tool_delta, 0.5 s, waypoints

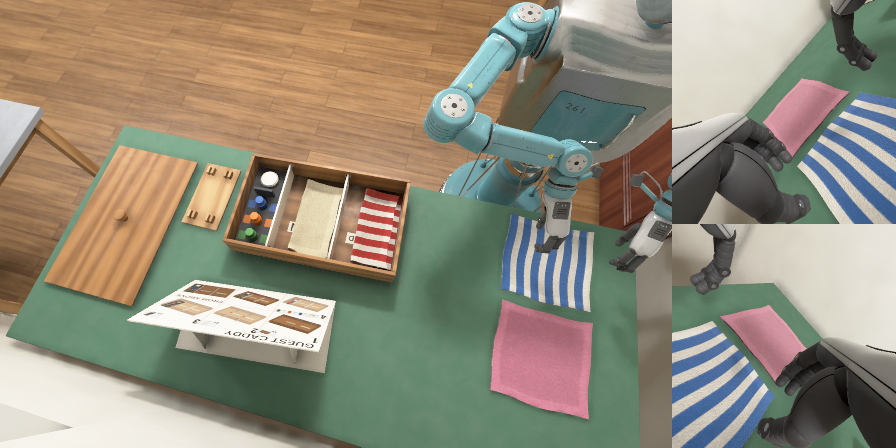R 487 911 325, 0 100 -3, -9 -3 -100, 40, tips 15 19 124, 21 74 125, 4 75 125. L 665 911 277, -1 100 -3, 43 3 90, 41, tips 15 -19 124, 21 -75 125, 4 -75 125. Base. Camera 1063, -4 93 37, 100 4 0

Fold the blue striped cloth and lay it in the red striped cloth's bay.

R492496634500500501501t500500500i500500500m500500500 L507499633500500501501t500500500i500500500m500500500 B500500500
